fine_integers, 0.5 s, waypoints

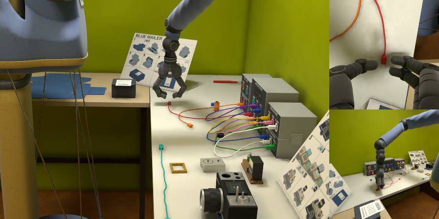R 570 109 41, 3 11 -99, -96 30 0, 26, tips 0 -25 159, 15 23 160, -15 23 160. Base. Camera 89 -1874 640, 21 93 -31, 98 -22 3
56986,10890,4142,-18082,24539,1042,2608,0,-2539,15864,1517,2343,15986,-1517,2295,15971,0,0,0

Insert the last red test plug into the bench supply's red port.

56970,10820,51,-18065,24507,1060,2614,0,-2537,15838,1517,2311,15948,-1517,2291,15961,2,-6,-5
